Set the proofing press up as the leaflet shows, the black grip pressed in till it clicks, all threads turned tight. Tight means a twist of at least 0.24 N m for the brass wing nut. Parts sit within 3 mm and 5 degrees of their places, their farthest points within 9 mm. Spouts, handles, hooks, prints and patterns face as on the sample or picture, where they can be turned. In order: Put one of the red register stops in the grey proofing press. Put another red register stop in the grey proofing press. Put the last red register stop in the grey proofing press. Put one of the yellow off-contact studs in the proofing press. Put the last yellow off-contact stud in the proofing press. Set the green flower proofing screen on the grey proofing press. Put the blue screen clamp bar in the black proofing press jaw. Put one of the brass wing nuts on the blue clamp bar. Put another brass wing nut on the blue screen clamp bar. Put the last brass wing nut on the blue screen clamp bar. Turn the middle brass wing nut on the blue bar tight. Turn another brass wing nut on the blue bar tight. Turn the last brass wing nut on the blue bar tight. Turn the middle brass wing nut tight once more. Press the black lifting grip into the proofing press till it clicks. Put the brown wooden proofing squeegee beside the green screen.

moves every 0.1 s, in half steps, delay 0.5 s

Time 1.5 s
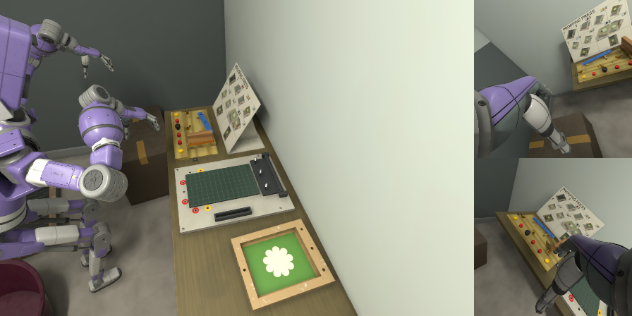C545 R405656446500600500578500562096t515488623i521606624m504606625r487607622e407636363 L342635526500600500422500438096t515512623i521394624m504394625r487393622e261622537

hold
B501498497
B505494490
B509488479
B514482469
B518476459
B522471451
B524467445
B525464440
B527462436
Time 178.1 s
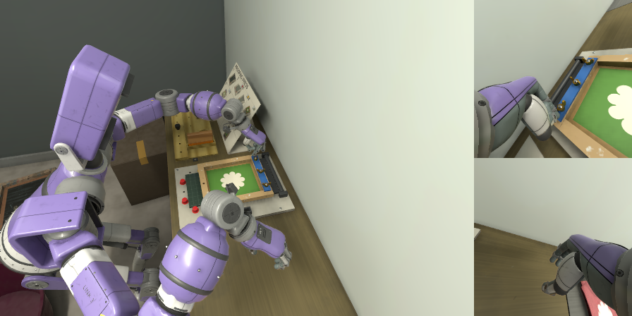C545 R519656322500600500598500480046t515517625i521577626m504577626r487577622e453640272 L519687445500600499404501529000t521457580i518456623m506456574r490460566e428646482

L516480484500490500500i501504499
L526490477500488500500i501504499
L530502473500488500500e530490473
L527510476500488500500i500501500
L517518486500490500500
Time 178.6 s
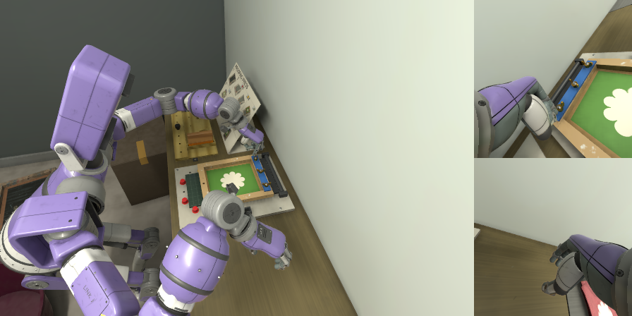C545 R519657322500600500598500480046t515517625i521577626m504577626r487577622e453640272 L518684443500600499403501525000t521456580i517449625m506456574r490460566e427645482

L506522494500492500500
L500522500500494500500
L499516499
L490508499
L482502499
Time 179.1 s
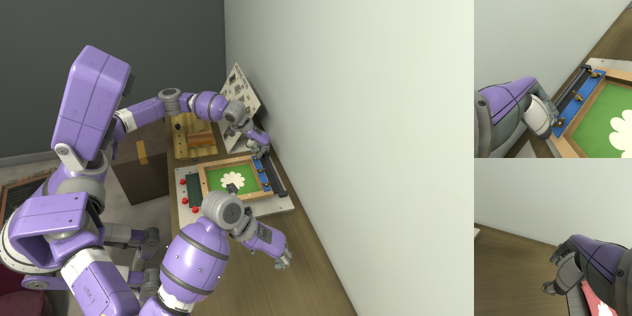C545 R519657322500600500598500480046t515517625i521577626m504577626r487577622e453641272 L524684438500600499401500515000t521456580i517453624m506456574r490460566e434644476

L479500499
L483500500
L484500499
L483500500i500504499
L480502500
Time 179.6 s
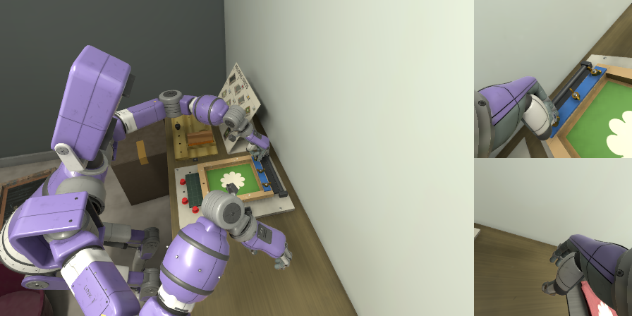C545 R519657322500600500598500480046t515517625i521577626m504577626r487577622e453641272 L522688437500600499401500512000t521456580i517453624m506456574r490460566e432645477

L480502503i501506498
L480504503i502510497
L482504504i502514496
L483504506i503519495
L483504506i503523494
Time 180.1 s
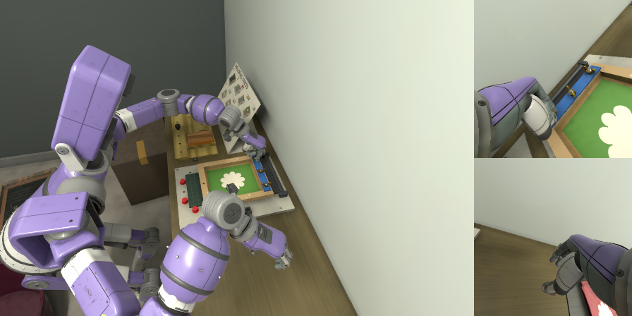C545 R519657322500600500598500480046t515517625i521577626m504577626r487577622e453641272 L519687437501600499401501512000t521456580i516442627m506456574r490460566e430645480

L484504507i504525493
L486506506i504528493
Li505530492
L489506506i504533491
Li503533490
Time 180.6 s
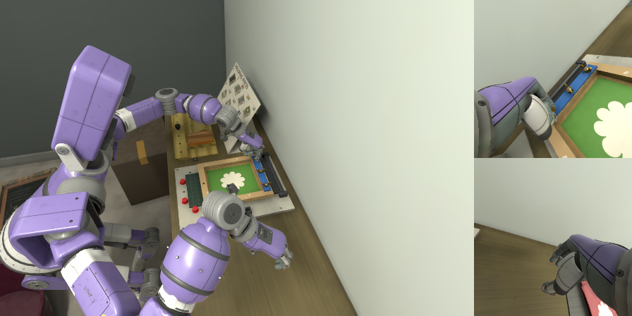C545 R519657322500600500598500480046t515517625i521577626m504577626r487577622e453641272 L516687437501600499401501513000t521456580i515433628m506456574r490460566e428645482

L486506503i499533488
L491502508501498501500i498528488
Li499501500
Li499490504
Li498492503
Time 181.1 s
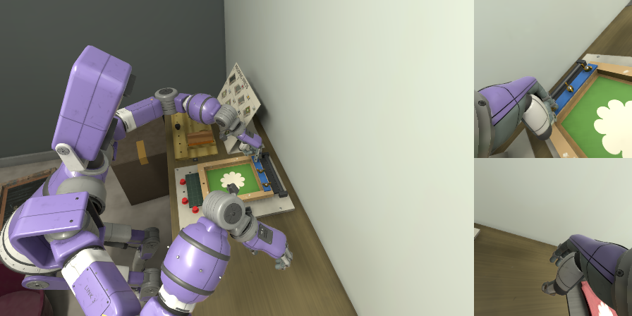C545 R519657322499600500598501480046t515517625i521577626m504577626r487577622e453641272 L515687437501600499401501513000t521456580i523444627m506456574r490460566e427646482

L497498500i499494502
Li499495502
L500500500i500498501
hold
Li500499500
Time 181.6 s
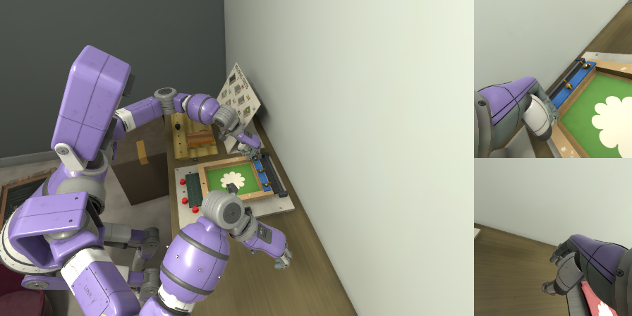C545 R519657322500600500598500481046t515517625i521577626m504577626r487577622e453641272 L514687439500600499401500512000t521457581i518456623m506456574r490460566e427646482

hold
hold
Li500501500
Li500500501
Li500501500
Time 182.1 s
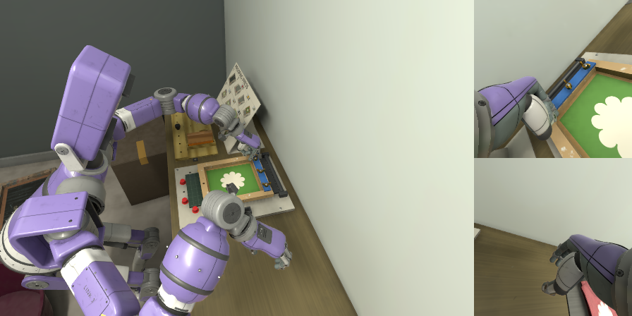C545 R519657322500600500598500480046t515517625i521577626m504577626r487577622e453641272 L514687438500600499401500512000t521456580i518453624m506456574r490460566e427646482

Li499500500
L514502494i500499500
L540502486
L542502486500502500500
L518500493500506497500i499493503
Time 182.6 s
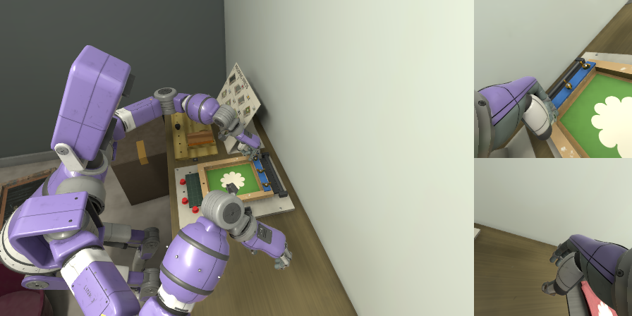C545 R519657322500600500598500480046t515517625i521577626m504577626r487577622e453641272 L514687438500600499401500512000t521456580i518453624m506456574r490460566e427646482

L497500503501510499500i498492503
L489500508500510500500e489492511
L487500510500510500500
L489500508500510500500
L489500508500510500500
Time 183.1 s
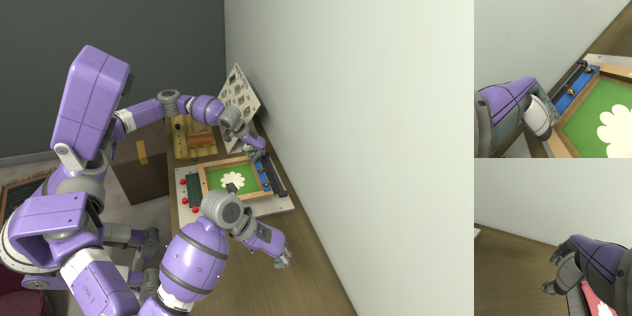C545 R519657322500600500598500480046t515517625i521577626m504577626r487577622e453641272 L520688437500600499401500514000t521457581i518456623m506456574r490460566e431646479

L489500508500510500500
L490500510500510500500i500501500
L491500506500510500500i500501500
L493500504500510500500i500502499
L493500504500510500500
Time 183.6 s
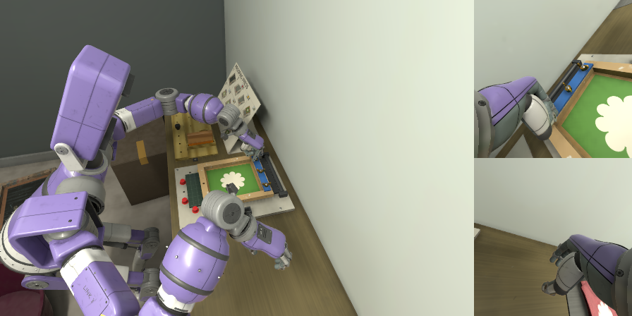C545 R519657322500600500598500480046t515517625i521577626m504577626r487577622e453640272 L517688438500600500403500523000t521456580i517449625m506456574r490460566e428645481

L493498504500510500500
L496498504500510500500
L497500503500510500500i500498501
hold
hold
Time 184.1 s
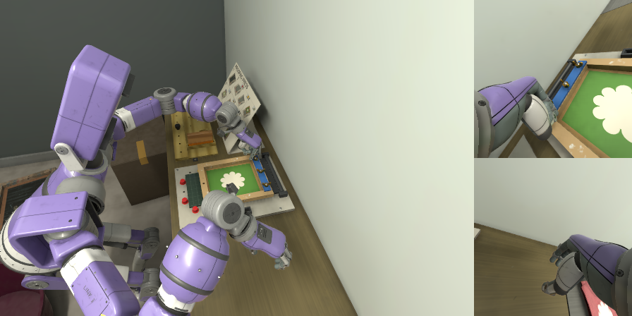C545 R519657322500600500598500480046t515517625i521577626m504577626r487577622e453640272 L515688440500600500405501532000t521456580i518454624m506456574r490460566e426646483

hold
L500500503
hold
hold
hold
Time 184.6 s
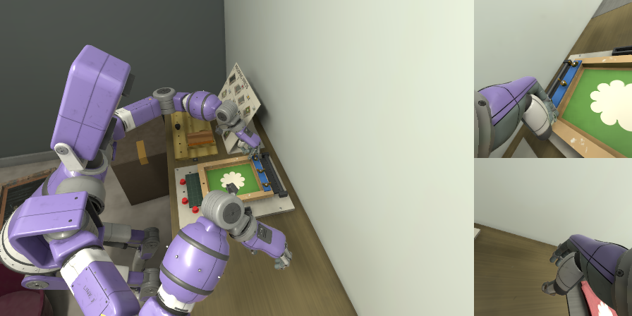C545 R519657322500600500598500480046t515517625i521577626m504577626r487577622e453640272 L514688441501600500407501538000t521456580i518453624m506456574r490460566e425646484

L501480499
L506462497499498501500
L513466496500486500500
L520484494500474500500
L524496493500468500500
L528498494500464500500
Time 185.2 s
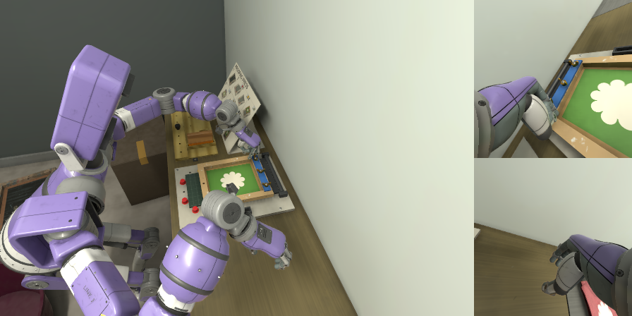C545 R519657322500600500598500480046t515517625i521577626m504577626r487577622e453640272 L514687441500600500407500537000t521456580i518453624m506456574r490460566e425646484

L530502493500462500500
L527504493500464500500e524490476
L521510493501472499500
L516516496501482499500
L508528497
